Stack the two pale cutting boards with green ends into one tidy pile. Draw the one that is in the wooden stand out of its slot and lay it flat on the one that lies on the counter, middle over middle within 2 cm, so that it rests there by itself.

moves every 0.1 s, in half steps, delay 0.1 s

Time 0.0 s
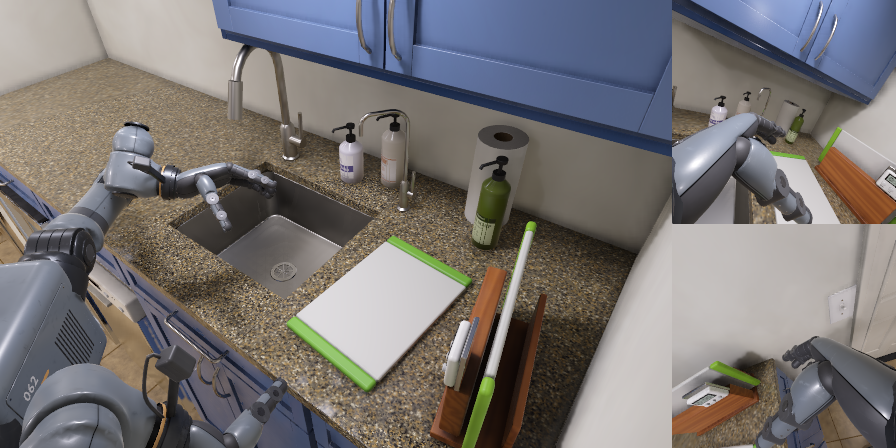C540 R482621304556556561545541421096t517487622i529606624m506607625r482607621e403626229 L451626414573547451439512421096t517513622i529394624m506393625r482393621e354656476

hold
R500496500 L500496500
R500488500e500488500 L500488500e500488500
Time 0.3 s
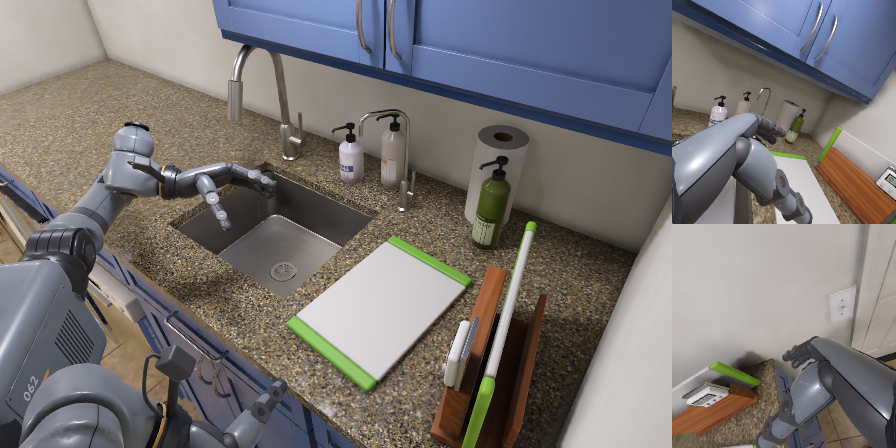C540 R482621304556556561545541421096t517487622i529606624m506607625r482607621e403626230 L451626414573547451439512421096t517513622i529394624m506393625r482393621e354655476

R500476500e499474499 L500476500e499476499
R500464500e499460499 L500464500e499464499
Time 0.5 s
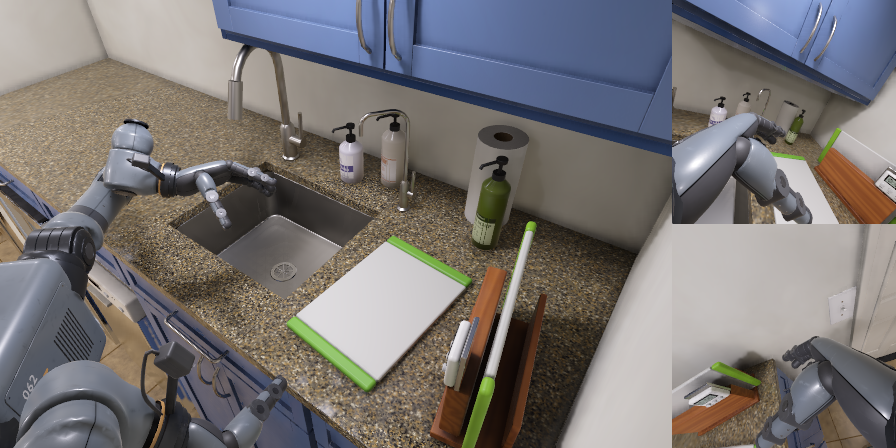C540 R482618304556556561545541421096t517487622i529606624m506607625r482607621e403624229 L451623414573547451439512421096t517513622i529394624m506393625r482393621e354653476

R499454501e500454500 L499454499e500454500
R497446500e503452503 L497446500e503448503
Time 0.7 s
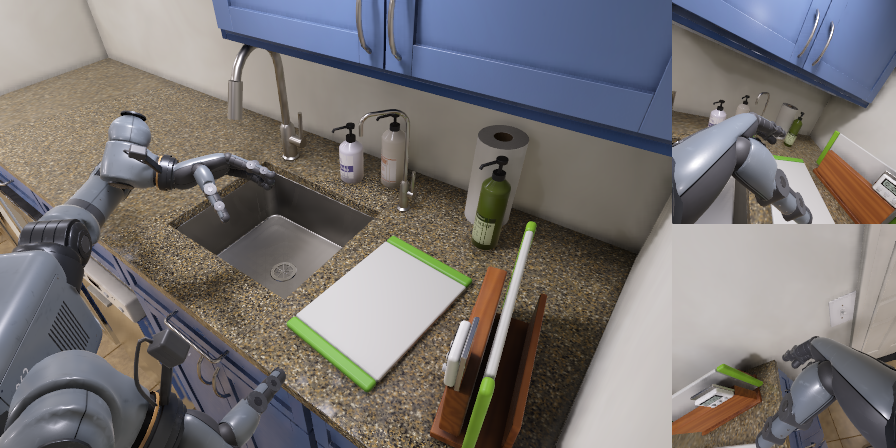C540 R482613304556556561545541421096t517487622i529606624m506607625r482607621e403619229 L451618414573547451439512421096t517513622i529394624m506393625r482393621e354648476

R500450500e506460503 L499450501e504452501
R501458499e504464501 L500458500e503460500
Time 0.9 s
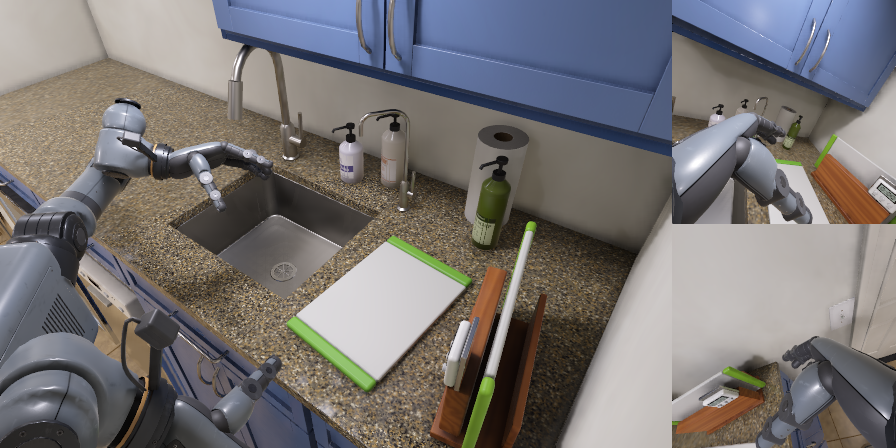C540 R482607304556556561545541421096t517487622i529606624m506607625r482607621e403614230 L451612414573547451439512421096t517513622i529394624m506393625r482393621e354642476

R500458500e501460501 L501458499e500458500
R500460500e499458499 L501460499e499460499
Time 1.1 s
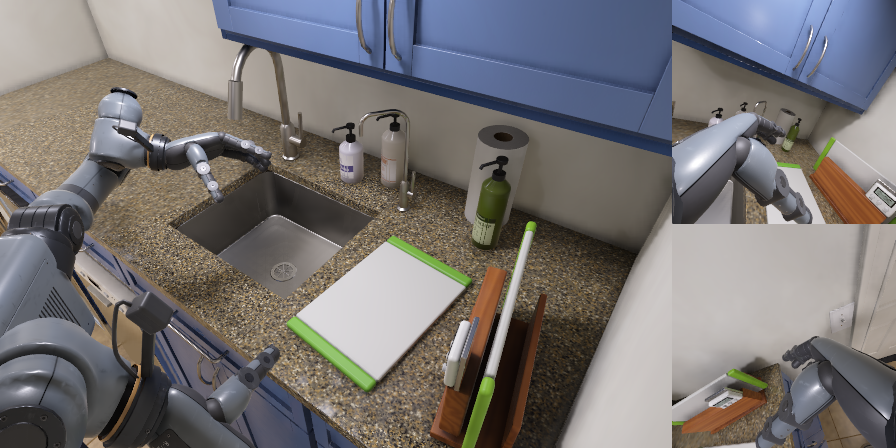C540 R482603304556556561545541421096t517487622i529606624m506607625r482607621e404610230 L451608414573547451439512421096t517513622i529394624m506393625r482393621e355637476

R500458500e500456500 L500458500e500458500
R499456501e499456499 L499458501e500458500
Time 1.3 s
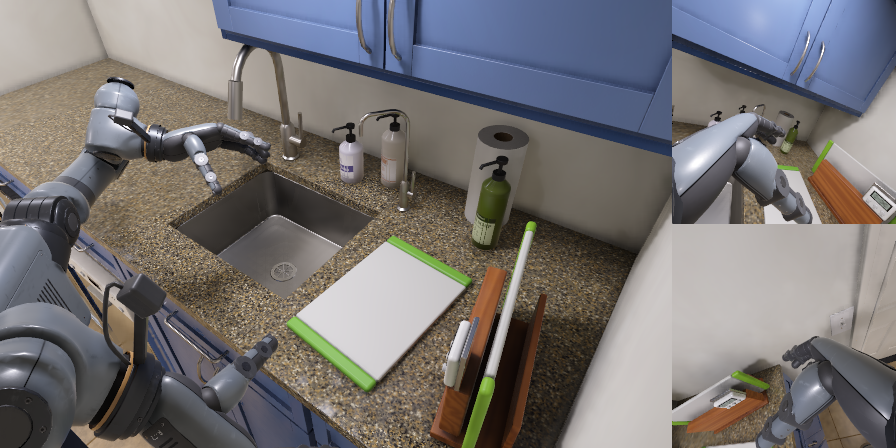C540 R482598304556556561545541421096t517487622i529606624m506607625r482607621e404605230 L451603414573547451439512421096t517513622i529394624m506393625r482393621e355633476

R497458500e500460500 L499460501e500460500
R500462500e500462500 L500462500e500462500
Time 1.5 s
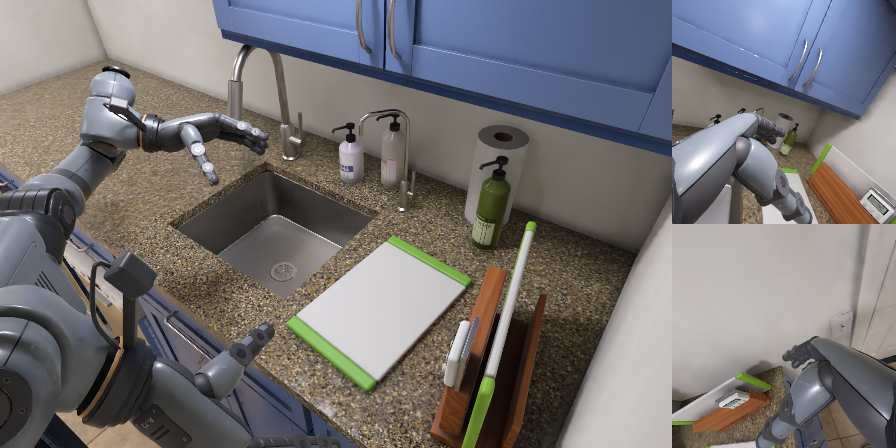C540 R482593304556556561545541421096t517487622i529606624m506607625r482607621e404600230 L451599414573547451439512421096t517513622i529394624m506393625r482393621e354628476

R501462499e500462500 L500460500e500460500
R501464499e499462499 L501464499e500464500
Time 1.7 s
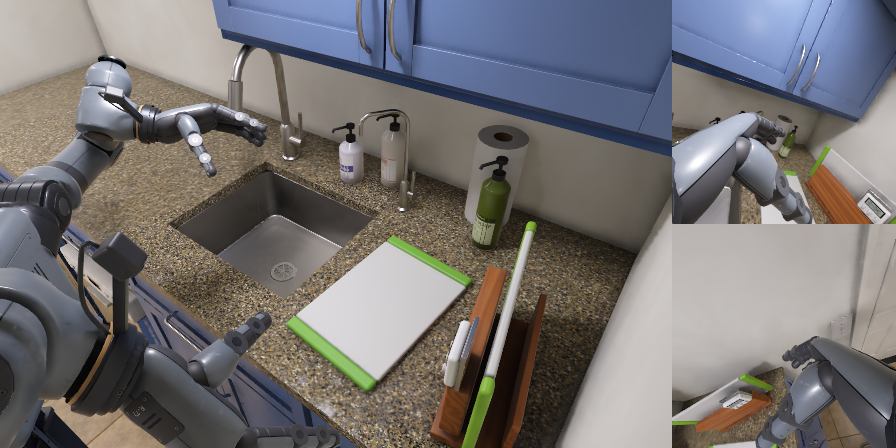C540 R482589304556556561545541421096t517487622i529606624m506607625r482607621e404596230 L451594414573547451439512421096t517513622i529394624m506393625r482393621e354624476

R500462500e500460500 L500462500e500460500
R499464501e500462500 L499462499e500462500
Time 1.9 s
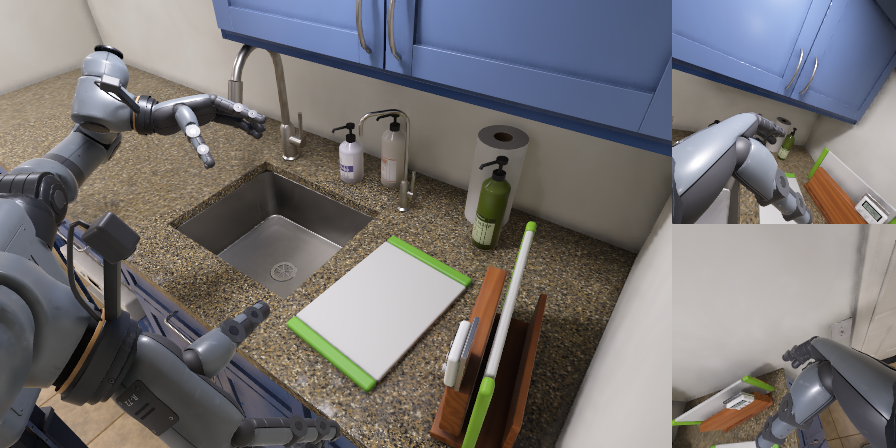C540 R482585304556556561545541421096t517487622i529606624m506607625r482607621e404592230 L451590414573547451439512421096t517513622i529394624m506393625r482393621e354620476

R497468500e496464499 L500468500e496468499
R500478500e493468496 L500478500e494478497
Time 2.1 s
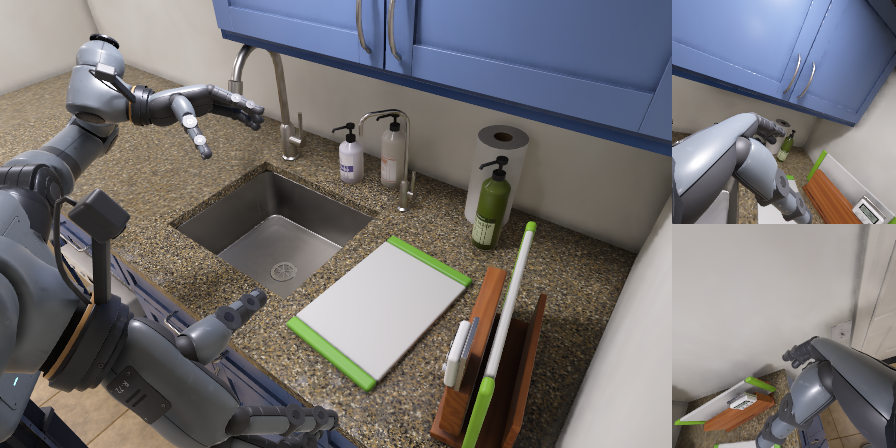C540 R482582304556556561545541421096t517487622i529606624m506607625r482607621e403588230 L451586414573547451439512421096t517513622i529394624m506393625r482393621e354616476

Re494482497 Le496490499
hold
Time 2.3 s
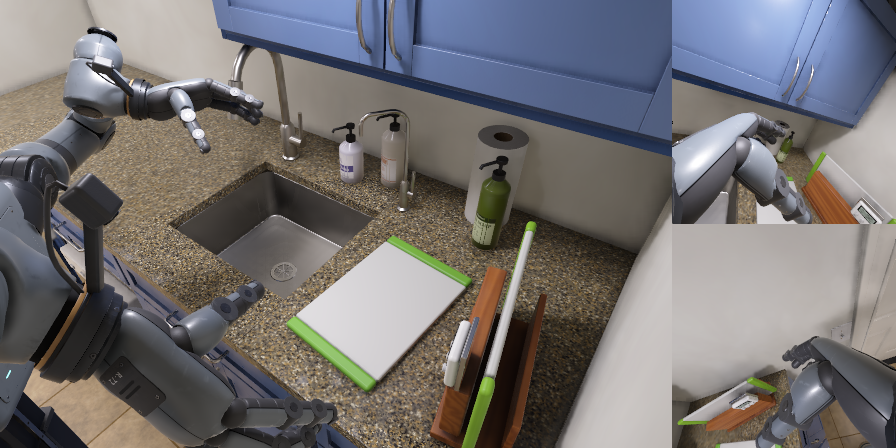C540 R482580304556556561545541421096t517487622i529606624m506607625r482607621e403585229 L451585414573547451439512421096t517513622i529394623m506393625r482393621e354615476

hold
hold
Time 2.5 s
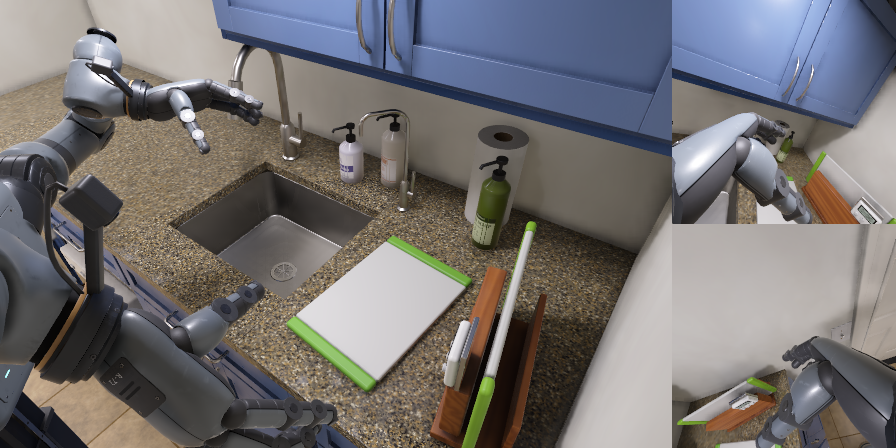C540 R482581304556556561545541421096t517487622i529606624m506607625r482607621e403585229 L451585414573547451439512421096t517513622i529394623m506393625r482393621e354615476

hold
L507494496483506500500r500501500
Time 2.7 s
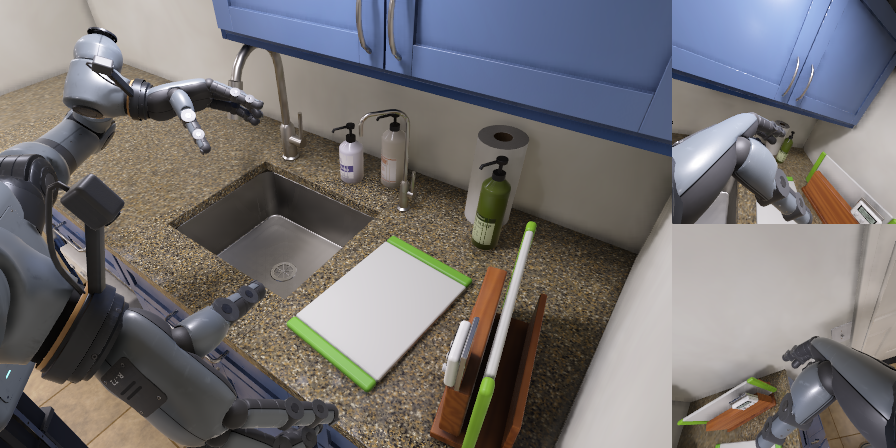C540 R482581304556556561545541421096t517487622i529606624m506607625r482607621e403585229 L451585414573547451439512421096t517513622i529394623m506393625r482393621e354615476

L514490489466514500500t500498501i500502501m500502500r500503500
L523488483451522498500t500495501i500503501
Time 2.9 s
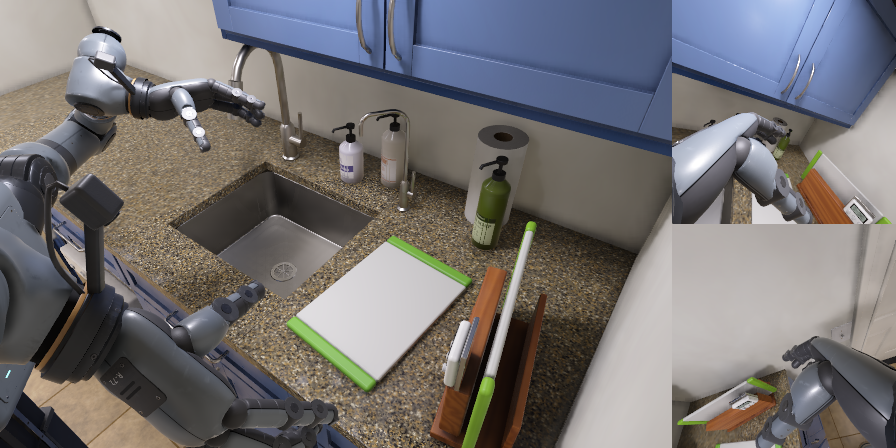C540 R482580304556556561545541421096t517487622i529606624m506607625r482607621e403585229 L452584412570540442436502424096t517512622i529394624m506393625r482394621e355617476

L528486480436528498500t500498501i500502501
L534478480425530498500t500494502i500502501m500502500r500502500
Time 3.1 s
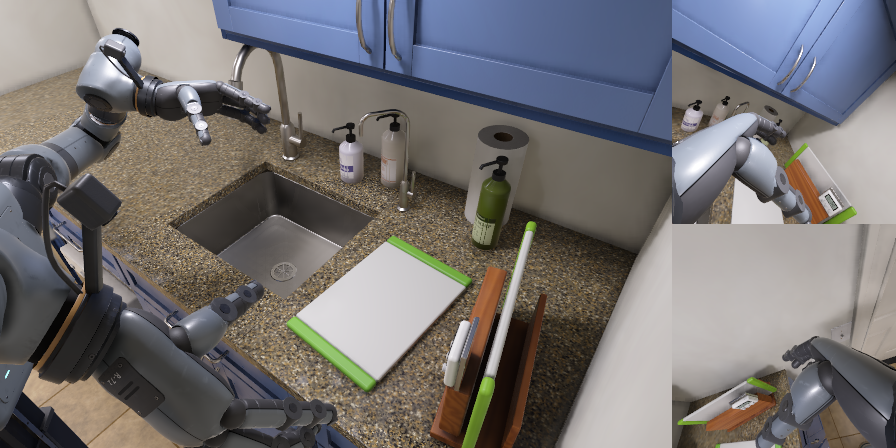C540 R482580304556556561545541421096t517487622i529606624m506607625r482607621e403585229 L455582409564524427428485432096t517510623i529396624m506395625r482396621e356624474

L535474482418532499500t500497501i500503501m500503500r500503500
L533472485417534501500t500497501i500501500m500501500r500503500
